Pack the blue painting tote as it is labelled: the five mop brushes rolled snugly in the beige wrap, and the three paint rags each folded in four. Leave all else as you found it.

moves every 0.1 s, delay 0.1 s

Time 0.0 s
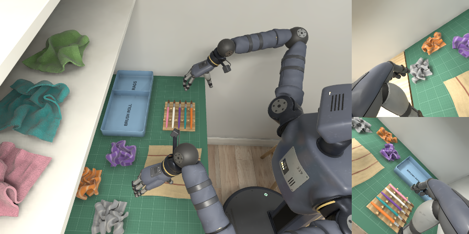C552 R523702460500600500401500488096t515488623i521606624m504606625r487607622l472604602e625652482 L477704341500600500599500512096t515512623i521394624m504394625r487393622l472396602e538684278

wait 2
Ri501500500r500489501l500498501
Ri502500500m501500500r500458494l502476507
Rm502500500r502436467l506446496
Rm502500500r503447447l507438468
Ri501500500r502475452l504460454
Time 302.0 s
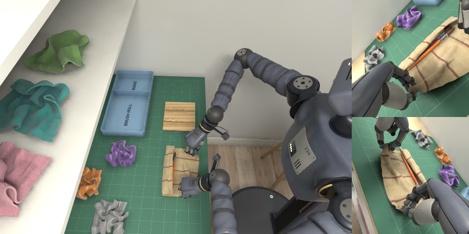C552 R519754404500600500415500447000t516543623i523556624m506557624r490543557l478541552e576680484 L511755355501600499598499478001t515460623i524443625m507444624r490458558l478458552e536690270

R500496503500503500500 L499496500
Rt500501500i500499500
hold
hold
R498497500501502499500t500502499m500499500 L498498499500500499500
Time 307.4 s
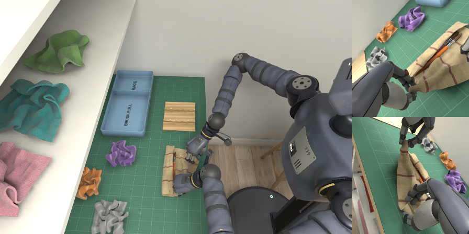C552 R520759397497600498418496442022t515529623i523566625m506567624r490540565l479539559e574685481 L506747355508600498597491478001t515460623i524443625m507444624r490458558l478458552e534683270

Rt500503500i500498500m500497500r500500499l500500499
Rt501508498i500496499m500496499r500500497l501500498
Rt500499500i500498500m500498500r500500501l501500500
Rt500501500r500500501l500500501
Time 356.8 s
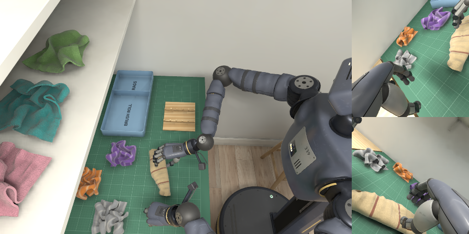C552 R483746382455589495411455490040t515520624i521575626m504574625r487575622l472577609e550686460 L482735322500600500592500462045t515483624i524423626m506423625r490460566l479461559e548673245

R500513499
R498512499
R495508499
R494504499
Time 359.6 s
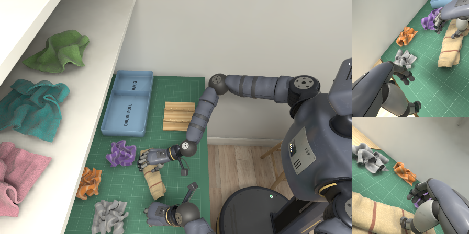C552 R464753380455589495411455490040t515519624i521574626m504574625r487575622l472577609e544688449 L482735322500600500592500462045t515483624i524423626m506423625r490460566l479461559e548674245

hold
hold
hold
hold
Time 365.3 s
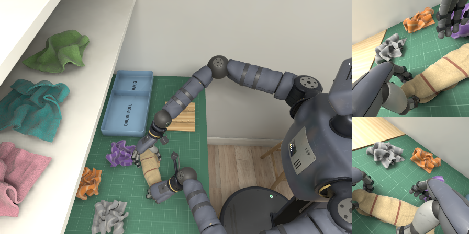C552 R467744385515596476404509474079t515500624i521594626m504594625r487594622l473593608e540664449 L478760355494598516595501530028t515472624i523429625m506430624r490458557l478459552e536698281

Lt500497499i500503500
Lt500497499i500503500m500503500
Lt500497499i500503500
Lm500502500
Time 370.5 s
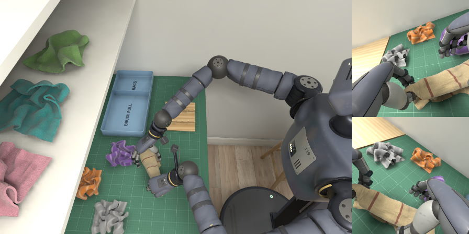C552 R467744385515596476404509474079t515500624i521594626m504594625r487594622l473593608e540664449 L477745357492597523595501530003t516460623i523441625m507443624r490457556l478459551e534692278

hold
hold
R501497510500500503500t500503500i500498500m500498500r500498500l499501500
R502495519500500506500t500505501i500499500m500499500r500495500l499498501e509490516
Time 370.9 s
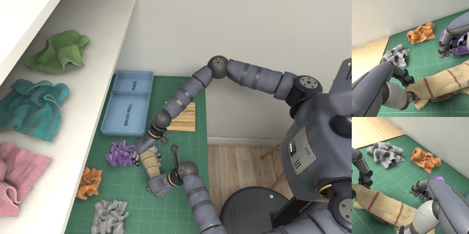C552 R467744385515596476404509474079t515500624i521594626m504594625r487594622l473593608e540664449 L477745357492597523595501530003t516460623i523441625m507443624r490457556l478459551e534692278

R505495523501500508500t500503500i500498500m500497500r500497500e511488519
R509496520501500509500t500505500i500497500m500495500r500495500l500496501e513492521
R511499514500500511500t500503500e516503525 Le499497500
R513500509499499513500t500503500i500497500m500496500e519516528
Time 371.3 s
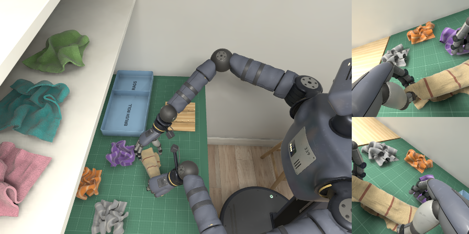C552 R468743394505597477403498474072t515504625i521592626m504591625r487590622l472591609e545661457 L477745357492597523595501530003t516460623i523441625m507443624r490457556l478459551e534692278

R515502507499499515500t500504500i500496500m500495500r500496500l500498500
R517503508500500518500
R518502508500500519500t500503500i500496500m500495500r500495500l500496500
R518503507500500519500t500503500i500496500
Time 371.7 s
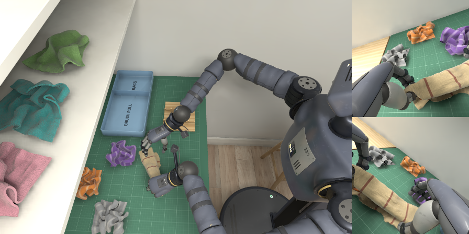C552 R474743397483596476406477473063t515508625i521587626m504585625r487585622l472587609e555672470 L477745357492597523595501530003t516460623i523441625m507443624r490457556l478459551e534692278

R518505505499500519500t500504500i500496500m500495500r500495500l500496500
R519507504499501519500i500496500r500497500l500497500
R520509503499501519500t500504500i500496500m500495500r500495500l500495500
R520511500499501519500t500504500i500496500r500497500
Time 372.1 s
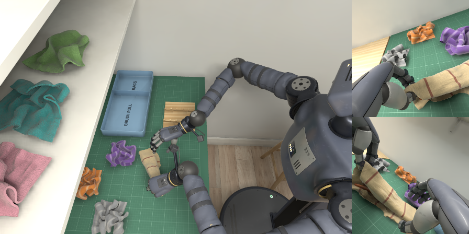C552 R481744400457587476416452474054t515512625i521583626m504580625r487581622l472583609e571691478 L477745357492597523595501530003t516460623i523441625m507443624r490457556l478459551e534692278

R519512499498502519500t500504500i500495500m500495500r500495500l500495500e534538495
R519513499498502519500t500504500i500495500
R516511499499501514500t500501500i500499500m500499500
R508507499500501507500t500506499i500497499m500498499
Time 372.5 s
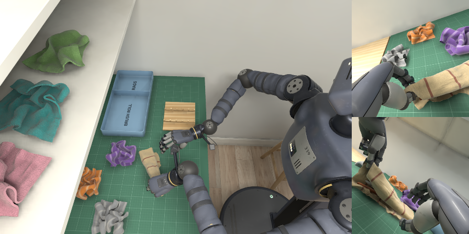C552 R488748400434571475433430477045t515516625i521577626m504575625r487576622l472577609e586707477 L477745357492597523595501530003t516460623i523441625m507443624r490457556l478459551e534691278

Rt500502500i500498500m499500500
Rt500504500i500496500m500498500
Rt500499500i500501500m500501500
Ri500500499
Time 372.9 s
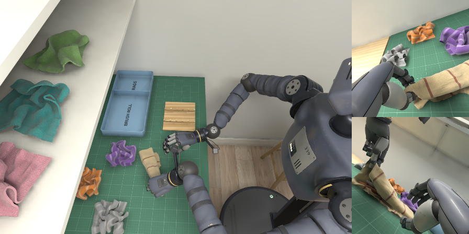C552 R490749400430567476437425478039t515520624i521574626m504574625r487575622l472577609e588710476 L477745357492597523595501530003t516460623i523441625m507443624r490457556l478459551e534691278

Rt500499500i500501500m500501500
hold
Rt500498500i500502501
Rt500491501i501511502m500507501r500491496l501497500
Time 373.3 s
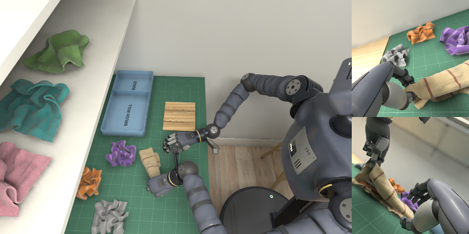C552 R490749400430567476437426478040t515519624i521575625m504575625r487575622l472577609e588710476 L477745357492597523595501530003t516460623i523441625m507443624r490457556l478459551e534691278

Rt500480501i501518501m501518502r501473482l503482495
Rt500476500i502526499m502526501r502466462l506467479
Rt501481499i502518498m502521500r503476455l506466457
Rt500487498m502516498r502490466l504480460
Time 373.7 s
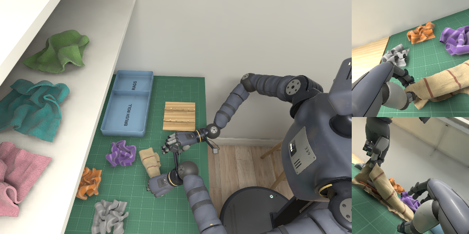C552 R490749400430567476437426478075t515502626i522593627m505591627r488549604l475558603e588710475 L477745357492597523595501530003t516460623i523441625m507443624r490457556l478459551e534691278

Rt500492498i501504498
Rm500504499l500500492
Rt500501500i500503499m500499500r500501495l500501495
R499499498500500499500t500505501i500502499l500501496
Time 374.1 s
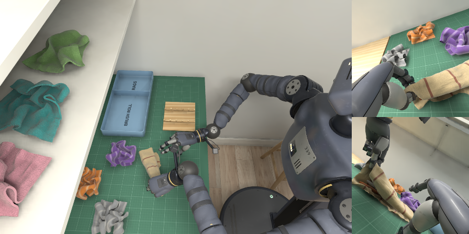C552 R490749400430567476437426478096t515488623i523601626m507606625r490539570l479538564e588710475 L477745357492597523595501530003t516460623i523441625m507443624r490457556l478459551e534691278

R496499496500500498500t500511503i500498501m500494501r500500496
R494498494499500497500t500514503i500495501m500492500r500500497l501500497
R494498494499500497500t500501500i500500499m500496500r499500500l500500499
R494498494500500497500t500498499i500500499m500498500r500500501
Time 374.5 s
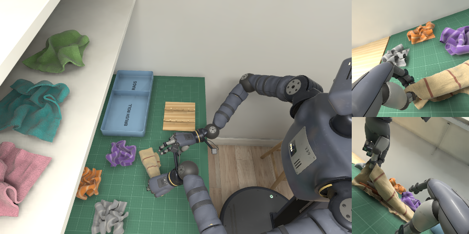C552 R489749398431569475435427478087t515498626i523598627m506601626r490540566l479539559e586710475 L477745357492597523595501530003t516460623i523441625m507443624r490457556l478459551e534691278

R494499495500500497500t500497499i500504499r500500501
R494499495500500497500t500497499l500500501
R493498494500500498500t499500500i501500500
R493498494500500498500t500504501i500496501m500498500r500501499l500500499
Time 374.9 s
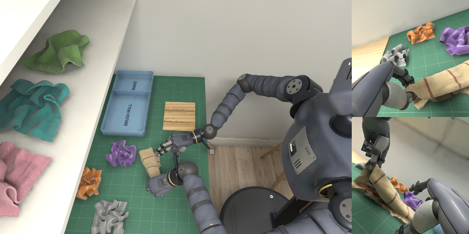C552 R486749396435571475432430479088t515497625i523600626m506599626r490540566l479539559e583710473 L477745357492597523595501530003t516460623i523441625m507443624r490457556l478459551e534691278

R494498494500500497500t500504500i500496500m500496500r500501500l501500500
R495498494499500497500i500492499m500496499
R494498495499500497500t500502499i500492499m500495499r500500501l500500501
R494498495500500497500t500502499i500497499m500496499
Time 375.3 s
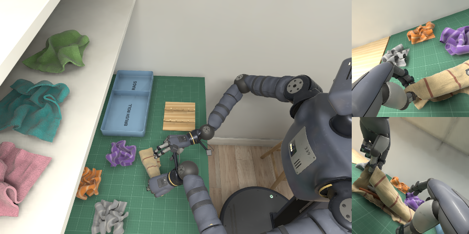C552 R483748393437574475429433479080t515500625i524595626m506596626r490541566l479539559e579709472 L477745357492597523595501530003t516460623i523441625m507443624r490457556l478459551e534691278

R493498494500500497500t500504500i500495500m500495500
R494499494500500497500t500504500i500495500m500495500
R494498495500500497500t500505500m500495500
R494499495500500498500i500495500m500495500
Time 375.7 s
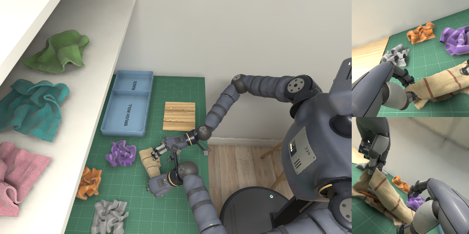C552 R481748391441576474426436479070t515503625i524587625m506590625r490540566l478539560e575708470 L477745357492597523595501530003t516460623i523441625m507443624r490457556l478459551e534691278

R493500495500500498500t500504500i500496500m500495500
R493502495500500497500t500504500m500495500
R492503495500500497500t500504500i500498500m500496500
R492505495t500504500
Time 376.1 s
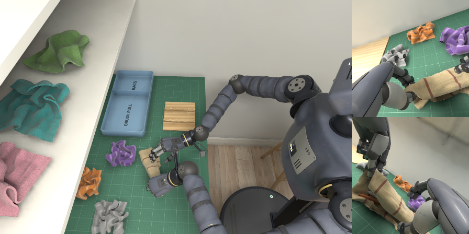C552 R478748389444579474424439479060t515508624i524582625m506584625r490540566l478539560e571707468 L477745357492597523595501530003t516460623i523441625m507443624r490457556l478459551e534691278

R492505496501500498500i500498500r500500499
R493506495t499500500i500499500r499500500
R493506496500500498500t500503500i500498500m500499500
R495505497500500498500t500501500i500499500
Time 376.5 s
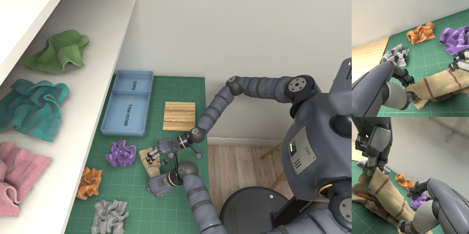C552 R474750387446580475422441479054t515511624i524580625m506582625r490540566l478539560e568707466 L477745357492597523595501530003t516460623i523441625m507443624r490457556l478459551e534691278

Rt500504500i500498500m500499500
Rt500501500i500501500r501500500
Ri500501500
Rt500501500i500499500m500499500
R498501499501500496500t500503500i500498500r500500499l501500499
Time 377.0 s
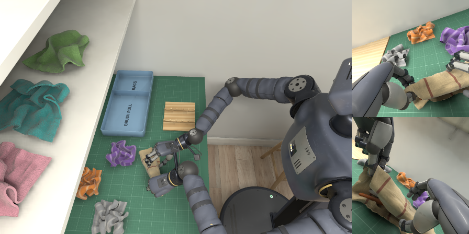C552 R473752386448581475421443479051t515514624i524580625m506581625r490540566l478539560e567707464 L477745357492597523595501530003t516460623i523441625m507443624r490457556l478459551e534691278

R496503498503500490500t500501500i500499500r499500500l501500500e481478499
R495504498504500486500t500501500i500499500
R495504499504500485500t500506500i500497500m500497500r500500499l500500499
R497503499503500490500t500504500i500495500m500495500r501500500l499500500
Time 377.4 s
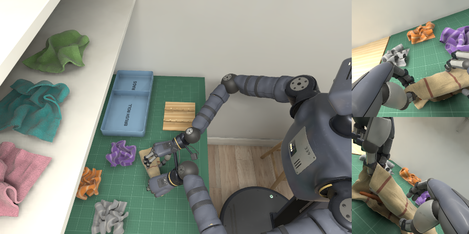C552 R472753386458588478415453477049t515515625i523579625m506580625r490540566l479539560e560700464 L477745357492597523595501530003t516460623i523441625m507443624r490457556l478459551e534691278

R500501500502500496500t500504500i500495500l500500501
R502501500t500503500i500495500m500495500r500500501l500500501
R502500500t499500500i500499500m501500500
R502501500t500505499i500498500m500498500r499500499l500500499
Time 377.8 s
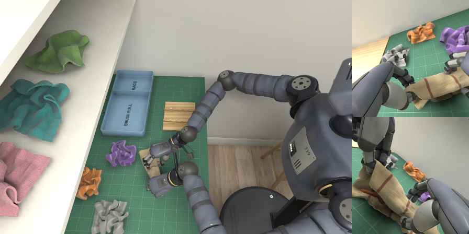C552 R472754386466592481411462476039t515520625i523573625m506575625r491540566l478539560e556695462 L477745357492597523595501530003t516460623i523441625m507443624r490457556l478459551e534691278

R501501500t500508498i500496499m500497499r500500497l501500497
R501501501
R501501501t500505499r500500497
R502501500i500498500m500498500r500500497l501500497
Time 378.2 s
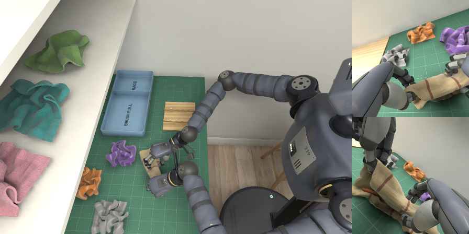C552 R472755386466592480411462476029t515527623i524570625m506572624r490540564l479539558e557695463 L477745357492597523595501530003t516460623i523441625m507443624r490457556l478459551e534691278

hold
R501500500t500502500i500498500r500500497
R501501501i500497500m500498500r500500497l500500498
Rt500502500l500501498
